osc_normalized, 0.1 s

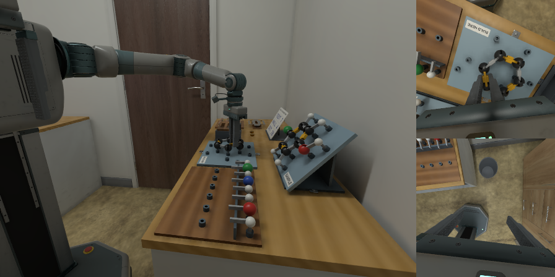R 453 -172 288, 0 0 -100, 0 -100 0, 128. L 584 524 58, 0 0 -100, -71 70 0, 18. Base. Camera 834 -285 337, -40 87 -29, 91 42 -2

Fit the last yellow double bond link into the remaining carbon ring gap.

[0.000, 0.000, 0.000, 0.000, 0.000, 0.000, -1.00, 0.000, 0.000, -0.013, 0.000, 0.000, 0.000, 0.78, 0.000, 0.000, 0.000]
